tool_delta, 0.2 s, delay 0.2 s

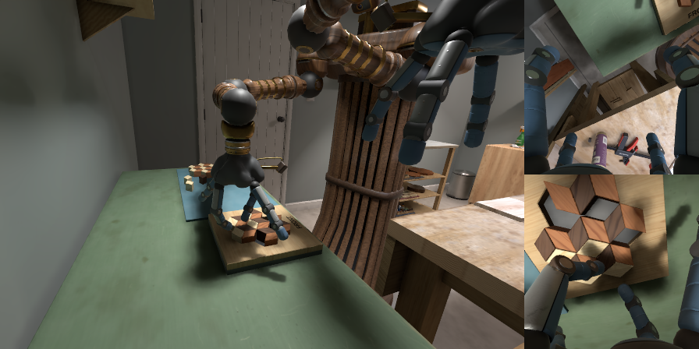R -53 302 559, 0 100 0, -64 0 -77, 38, tips 0 -29 179, 146 0 158, 0 29 178, -146 0 158. L 247 44 313, 0 100 0, -59 0 81, 195, tips 0 110 179, 110 0 179, 0 -110 179, -110 0 179. Base. Camera 377, 1 30 95, 100 -4 0

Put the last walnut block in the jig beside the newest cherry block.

R421461490500500524501t500500500i500500500m500500500r501500501 L500501499500500500500 B500500500
